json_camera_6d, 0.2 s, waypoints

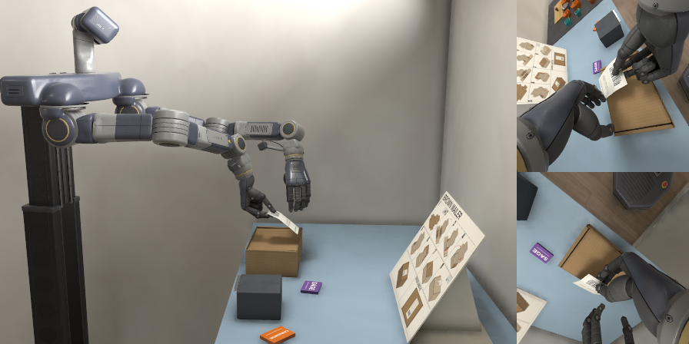R 39 125 1734, 86 51 -1, -50 84 24, 0, tips 16 41 124, 25 51 125, 7 52 125, -10 43 56, -22 42 51. L 106 102 1803, -2 92 39, -12 -39 91, 49, tips 15 -15 124, 21 -80 126, 4 -79 125, -13 -80 122, -27 -82 109. Base. Camera 1486, -1 -98 -20
{"right": {"position": [0.039, 0.125, 1.734], "rotation": [-0.128, 0.201, -0.971, -0.495, 0.836, 0.238], "gripper": 0.000, "thumb": [0.016, 0.041, 0.124], "index": [0.025, 0.051, 0.125], "middle": [0.007, 0.052, 0.125], "ring": [-0.010, 0.043, 0.056], "little": [-0.022, 0.042, 0.051]}, "left": {"position": [0.106, 0.102, 1.803], "rotation": [-0.993, 0.028, -0.115, -0.117, -0.393, 0.912], "gripper": 0.049, "thumb": [0.015, -0.015, 0.124], "index": [0.021, -0.080, 0.126], "middle": [0.004, -0.079, 0.125], "ring": [-0.013, -0.080, 0.122], "little": [-0.027, -0.082, 0.109]}, "base": [0.000, 0.000, 0.000]}

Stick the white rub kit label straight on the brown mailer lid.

{"right": {"position": [0.039, 0.124, 1.735], "rotation": [-0.127, 0.200, -0.972, -0.495, 0.836, 0.236], "gripper": 0.000, "thumb": [0.017, 0.057, 0.117], "index": [0.022, 0.043, 0.122], "middle": [0.005, 0.045, 0.121], "ring": [-0.010, 0.043, 0.056], "little": [-0.022, 0.042, 0.051]}, "left": {"position": [0.106, 0.102, 1.806], "rotation": [-0.992, 0.032, -0.120, -0.123, -0.392, 0.912], "gripper": 0.050, "thumb": [0.015, -0.015, 0.124], "index": [0.021, -0.080, 0.126], "middle": [0.004, -0.079, 0.125], "ring": [-0.013, -0.080, 0.122], "little": [-0.027, -0.082, 0.109]}, "base": [0.000, 0.000, 0.000]}
